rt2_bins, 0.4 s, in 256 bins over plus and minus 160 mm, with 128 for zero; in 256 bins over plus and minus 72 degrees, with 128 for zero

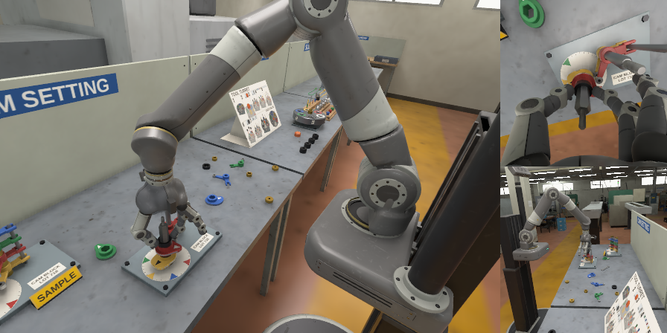R 480 288 959, 1 1 -100, -26 -96 -1, 31, tips 0 -29 175, 30 94 176, 0 26 177, -30 95 176. Base. Camera 37 608 1482, 47 -73 -50, -81 -58 9

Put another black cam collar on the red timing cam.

0 128 128 127 128 128 128 188 128 120 129 128 131 127 128 137 129 128 131 127 128 128 128
